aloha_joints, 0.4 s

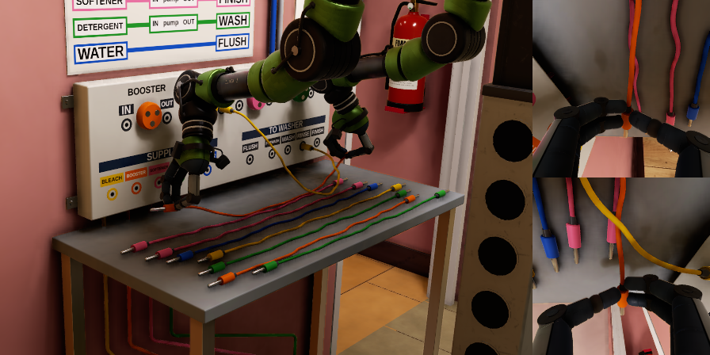R joints 1 8 68 -25 -104 -10, 478 -315 58, 21 -29 -94, 95 29 12, 4, tips 0 -9 126, 12 12 130, -12 13 132. L joints -6 10 66 -23 -106 -6, 487 261 56, 21 26 -94, -94 33 -12, 3, tips 0 18 125, 12 -2 131, -12 -4 132. Torso joints 816. Base. Camera -532 1157 530, 63 -72 -29, -75 -66 4
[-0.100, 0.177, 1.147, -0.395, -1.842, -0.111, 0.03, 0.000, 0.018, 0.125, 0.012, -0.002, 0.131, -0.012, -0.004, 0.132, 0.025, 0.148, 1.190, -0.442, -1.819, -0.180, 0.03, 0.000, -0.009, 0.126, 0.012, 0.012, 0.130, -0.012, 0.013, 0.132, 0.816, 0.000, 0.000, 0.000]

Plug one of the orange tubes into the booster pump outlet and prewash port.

[-0.101, 0.168, 1.169, -0.404, -1.849, -0.132, 0.00, 0.000, 0.004, 0.118, 0.012, 0.011, 0.121, -0.012, 0.012, 0.120, 0.021, 0.138, 1.212, -0.449, -1.824, -0.197, 0.00, 0.000, 0.004, 0.117, 0.012, -0.001, 0.122, -0.012, -0.002, 0.122, 0.816, 0.000, 0.000, 0.000]
